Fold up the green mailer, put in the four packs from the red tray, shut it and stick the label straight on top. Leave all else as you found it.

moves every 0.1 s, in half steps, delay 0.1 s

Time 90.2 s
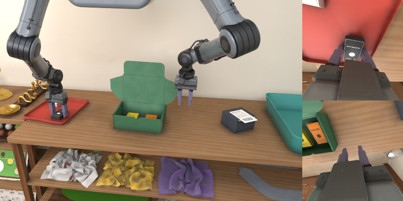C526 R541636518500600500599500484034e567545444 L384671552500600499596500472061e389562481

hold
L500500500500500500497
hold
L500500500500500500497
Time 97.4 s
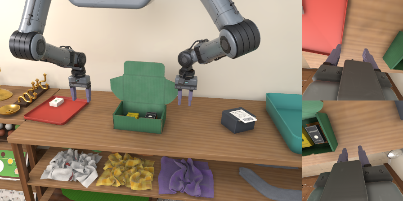C526 R541636517500600500599500484034e567545444 L412651555501600500598499479069e398560474

L413516564500504502500
L415516566
L415516566500502500500
L413518566500504502500
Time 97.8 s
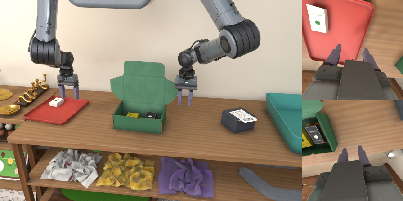C526 R541636518500600500599500484034e567545444 L390655571501600500597499476069e405570492

L415516564500504502500
L417514560500504500500
L436512549
L456508534
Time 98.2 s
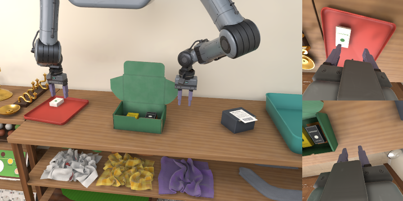C526 R541636518500600500599500484034e567545444 L372659585501600500596499473069e398573509

L479506515
L494502504
L502500500
hold
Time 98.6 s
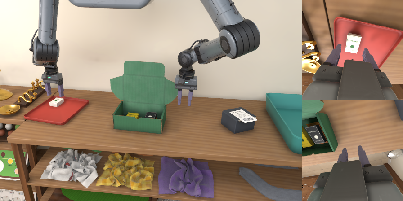C526 R541636518500600500599500484034e567545444 L368660588501600500596499473069e396573512

L500502500
L500512500
L500522500
L500534500
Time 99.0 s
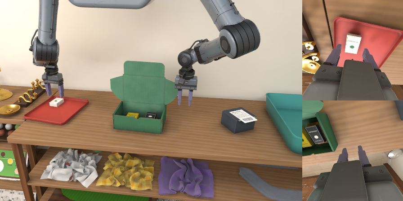C526 R541636518500600500599500484034e567545444 L368661588500600500596500473069e394573512

L500544500500502500500
L500540500
L498528500500500502497
L500514500
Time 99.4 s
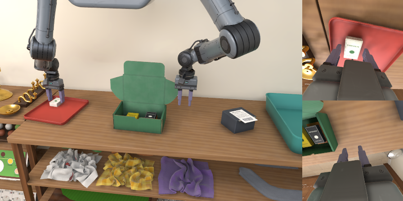C526 R541636518500600500599500484034e567545444 L368670588500600500596500473069e391572515

L500506500
hold
hold
L500500500500500500497
